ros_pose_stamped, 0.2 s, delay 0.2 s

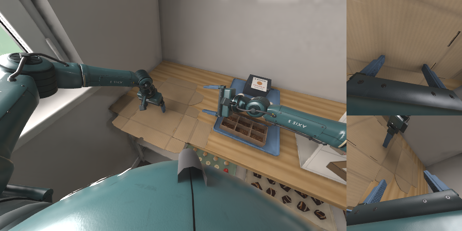R 550 -98 955, 55 73 -41, 53 7 85, 100. L 567 157 857, 22 -7 -97, 32 95 0, 100. Base. Head 6 50. Camera 105 8 1354, 64 7 -77, 10 -99 0
right_pose: {position: {x: 0.5501, y: -0.0984, z: 0.9545}, orientation: {x: 0.415, y: 0.729, z: 0.541, w: 0.070}}
right_gripper: {position: 0.1000}
left_pose: {position: {x: 0.5671, y: 0.1566, z: 0.8569}, orientation: {x: 0.160, y: 0.980, z: -0.019, w: 0.114}}
left_gripper: {position: 0.1000}
base: {forward: 0.0000, left: 0.0000, turn_left: 0.000}
head: {pan: 0.103, tilt: 0.874}

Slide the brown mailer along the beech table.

right_pose: {position: {x: 0.5507, y: -0.0982, z: 0.9541}, orientation: {x: 0.416, y: 0.728, z: 0.541, w: 0.069}}
left_pose: {position: {x: 0.5329, y: 0.1695, z: 0.8489}, orientation: {x: 0.160, y: 0.981, z: -0.018, w: 0.107}}
base: {forward: -0.0001, left: 0.0001, turn_left: 0.000}
